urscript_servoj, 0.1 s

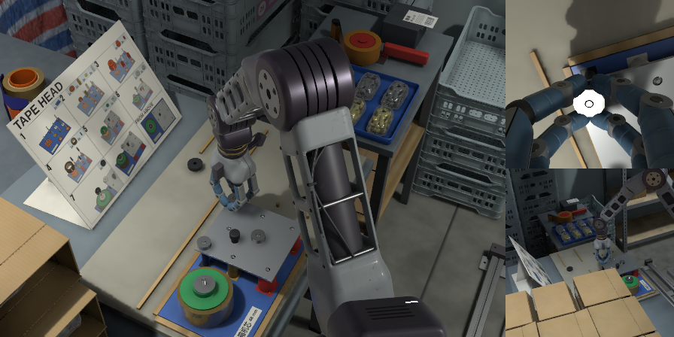R joints 39 28 112 0 39 156, 702 -321 105, 1 -1 -100, -97 26 -1, 2, tips 19 -9 146, 18 9 146, -18 7 146, -18 -8 145. Torso joints 334. Base. Camera 232 489 1169, 32 -61 -72, -89 -46 0
servoj([0.6790, 0.4915, 1.9549, -0.0054, 0.6849, 2.7294])
rq_move(251)
set_thumb([0.019, -0.009, 0.146])
set_index([0.018, 0.009, 0.146])
set_middle([-0.018, 0.007, 0.146])
set_ring([-0.018, -0.008, 0.145])
set_torso([0.334])
set_base([0.000, 0.000, 0.0000])

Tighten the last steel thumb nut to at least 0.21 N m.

servoj([0.6817, 0.4915, 1.9516, 0.0011, 0.6878, 2.3031])
rq_move(215)
set_thumb([0.018, -0.019, 0.147])
set_index([0.018, 0.019, 0.146])
set_middle([-0.018, 0.020, 0.147])
set_ring([-0.018, -0.020, 0.146])
set_base([0.000, 0.000, 0.0002])
